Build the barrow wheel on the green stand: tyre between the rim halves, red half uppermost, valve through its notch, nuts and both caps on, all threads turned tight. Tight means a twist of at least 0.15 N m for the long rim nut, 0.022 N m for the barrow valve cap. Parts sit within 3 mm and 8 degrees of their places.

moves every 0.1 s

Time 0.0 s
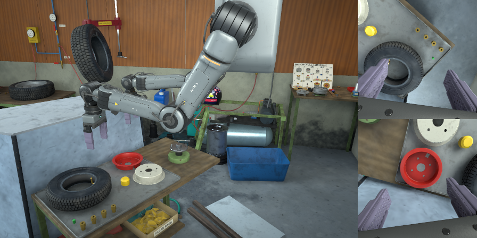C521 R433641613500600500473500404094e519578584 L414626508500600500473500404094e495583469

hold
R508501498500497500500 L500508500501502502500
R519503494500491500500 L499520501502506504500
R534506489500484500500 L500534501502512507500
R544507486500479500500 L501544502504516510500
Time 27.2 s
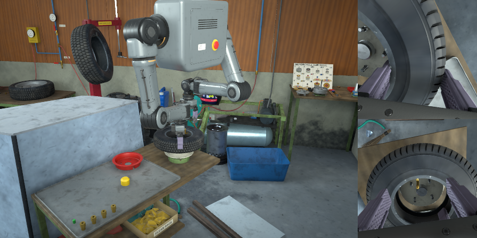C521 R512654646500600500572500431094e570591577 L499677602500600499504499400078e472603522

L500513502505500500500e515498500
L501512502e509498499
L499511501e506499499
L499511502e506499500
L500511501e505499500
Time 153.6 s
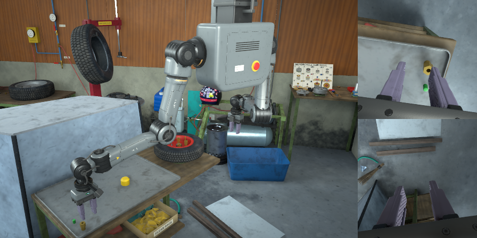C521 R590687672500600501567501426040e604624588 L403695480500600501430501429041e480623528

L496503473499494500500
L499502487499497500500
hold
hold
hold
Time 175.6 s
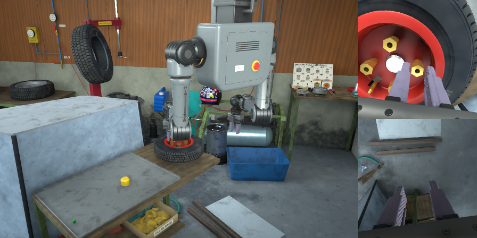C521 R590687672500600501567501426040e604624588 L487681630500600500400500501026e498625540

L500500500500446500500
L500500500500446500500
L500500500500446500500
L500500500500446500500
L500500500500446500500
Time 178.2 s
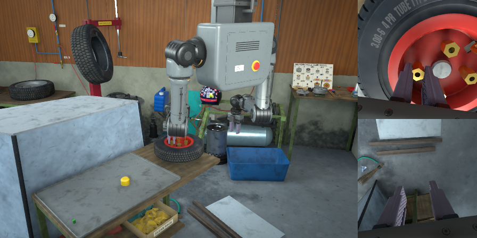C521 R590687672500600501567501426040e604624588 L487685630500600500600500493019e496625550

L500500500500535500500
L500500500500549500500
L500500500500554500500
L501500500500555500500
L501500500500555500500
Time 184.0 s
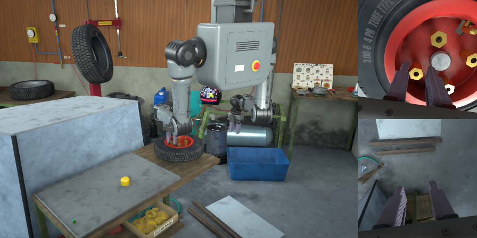C521 R590687671500600501567500426040e604624588 L487685630500600500592500460032e500624553

L498500501
L499498500e503501496
L498488499500498500500e519500496
L495478495500495500504
L483482482500484501500
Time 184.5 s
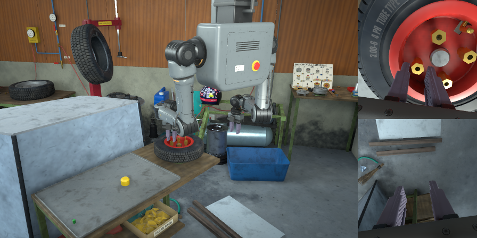C521 R590687672500600501567501426040e604624588 L486679629500600500593500463028e508624552

L472493468500472500500
L466499459500466500500
L466500459500465500500
L467500460500465501500
L467501459499465501500
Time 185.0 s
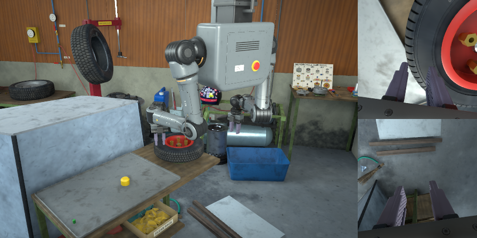C521 R590687672500600501567501426040e604624588 L469678609500600500597500524032e516624542

L466503458499466500500
L467504459500467500500
L468505459500468501500e505499488
L468506458500469501500e503499487
L468506458500469500500e502499489
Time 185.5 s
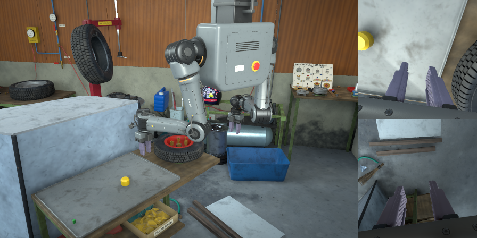C521 R590687672500600501567501426040e604624588 L450680586500600500564500577032e519623536

L468506459500470500500e501499492
L469506458499471501500e499500495
L469506457499471501500e495501500
L469506457500471501500e491502505
L469507458500472500500e487503508
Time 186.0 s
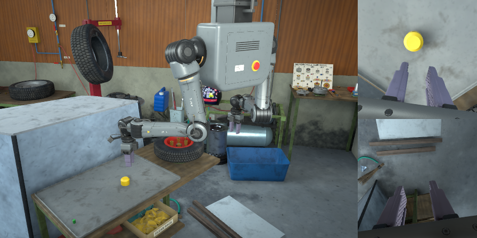C521 R590687672500600501567501426040e604624588 L433684562500600500511500599032e518623537

L469507458500473500500e482504507
L469506458499474501500e478504505
L470506457499475501500e475504502
L470506457500475500500e473503500
L471506457500476500500e471502498
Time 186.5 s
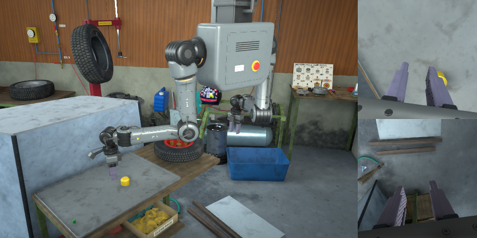C521 R590687672500600501567501426040e604624588 L416687538500600501461499592032e506625540

L471506457499477500500
L471506455499478500500
L472506455500479501500
L473506456500481501500
L473506456499482500500
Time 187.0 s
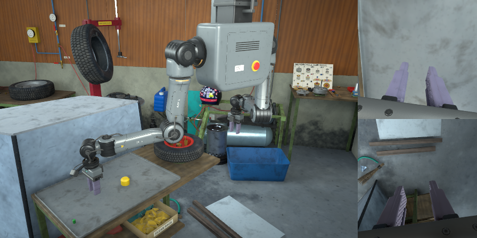C521 R590687672500600501567501426040e604624588 L400691514500600501427499569032e487625536

L473506455499483500500
L473506454500484500500
L474506455500486500500
L475505457499488500500
L480504465499492501500
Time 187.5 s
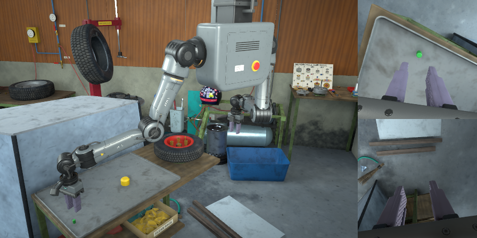C521 R590687672500600501567501426040e604624588 L385694489501600500411500545032e465617524

L487503476500495501500
L494502488
hold
hold
hold
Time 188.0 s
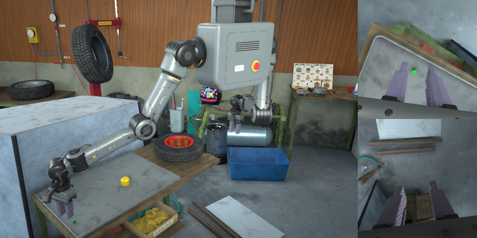C521 R590687672500600501567501426040e604624588 L381695483500600501409500541032e459613520

hold
hold
L500501500
hold
hold
hold
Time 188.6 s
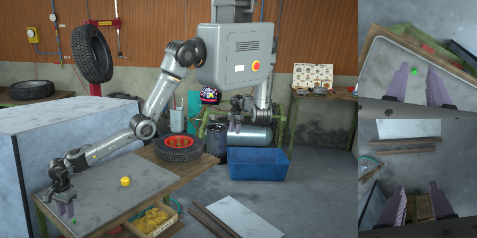C521 R590687672500600501567501426040e604624588 L381695483500600500409500541032e459613520

L504510508
L507520515
L509525518
L507523513
L503519506
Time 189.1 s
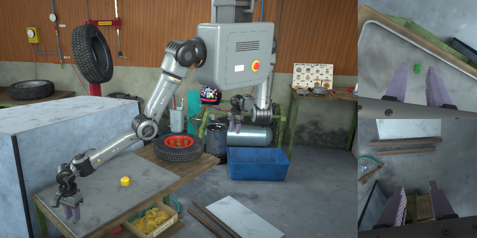C521 R590686672500600501567501426040e604624588 L385706489500600500409500541032e461614522

L500516502
L499509500
L500503500
hold
L500500500500500500493
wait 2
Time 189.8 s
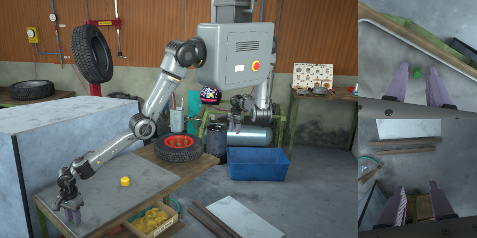C521 R590687672500600501567501426040e604624588 L384710489500600500409499541032e459613521

hold
hold
L500500500500500500493
hold
L501500500500500500493
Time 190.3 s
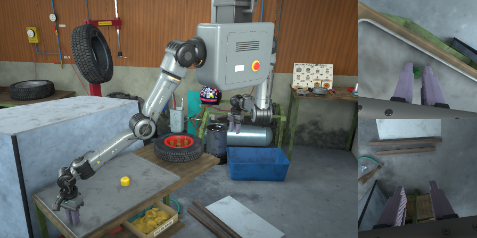C521 R590687672500600501567501426040e604624588 L384709489500600500409499541012e459613521

hold
L500500500500500500496
hold
L500500500500500500496
L500500500
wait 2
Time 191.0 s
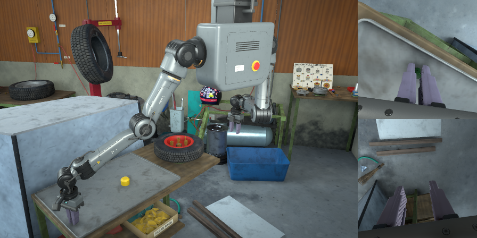C521 R590687672500600501567501426040e604624588 L385710489500600500409499541011e459613521

L500485500e507506507
L502472503499498500500
L510474518500489499500
L519480534500480499500
L524486545500474500500
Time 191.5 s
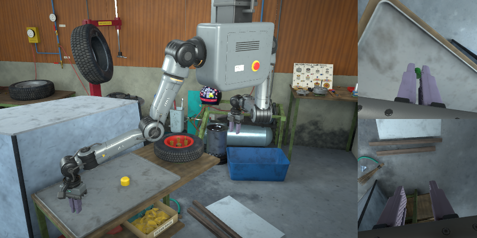C521 R590687671500600501567501426040e604624588 L388698497500600500403500526011e470620530

L526490549500471500500
L527491548501471499500
L528491548501471499500
L529492547500470500500
L529492548500470500500
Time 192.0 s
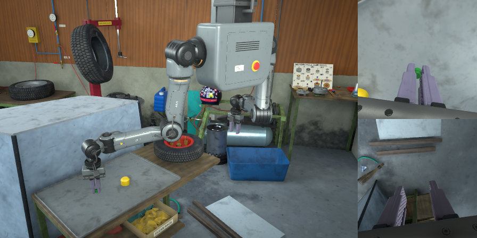C521 R590687672500600501567501426040e604624588 L404693523499600500404499471011e490625541

L529492547500471499500
L529492546501471499500e522501498
L530492544501471499500e518500493
L531491545500471500500e515500486
L532491544500471500500e510499480
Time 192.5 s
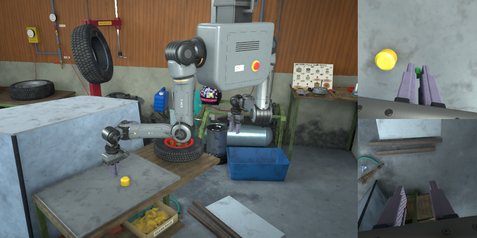C521 R590686672500600501567501426040e604624588 L420688548499600500434499424011e503625538

L532492544501471499500e505499476
L531492543501471499500e502498474
L532491543500471499500e499496474
L534491543500471499500e495496477
L534491542501471500500e490497481
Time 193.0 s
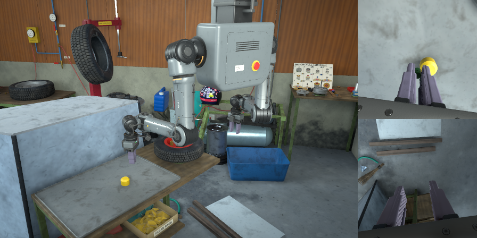C521 R590686672500600501567501426040e604624588 L439683572500600499485499401011e503624524

L534491542501471500500e485498485
L535491541500471499500e478498490
L535491541500471499500e475498497
L535491541500471500500e472499506
L536492541500471500500e474500513
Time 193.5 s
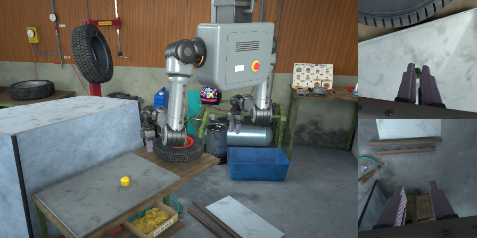C521 R590687672500600501567501426040e604624588 L459678595500600500540500408011e490623520

L537493540501470500500
L537495539501470500500
L537496539500471500500e487502531
L538496539500471500500
L539496538500470500500e498501538
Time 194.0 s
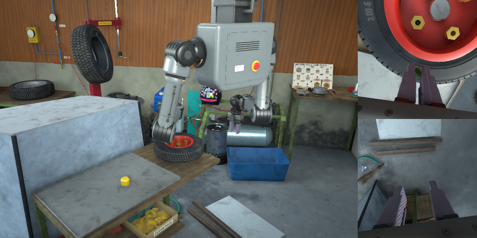C521 R590687672500600501567501426040e604624588 L480675616499600500583500444011e480623535

L539496538500470499500e505500539
L540496537500471499500e509500540
L540496536500471500500e514499538
L537496533501473500500
L529498525501479500500
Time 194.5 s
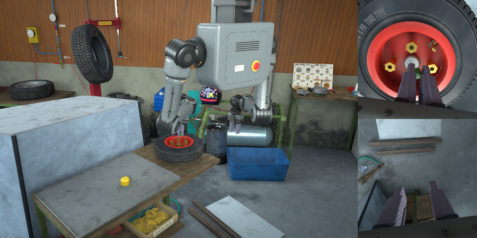C521 R590686672500600501567501426040e604624588 L502673636500600500600500495011e486623557

L519501516500486500500
L508501507500493500500
hold
hold
hold
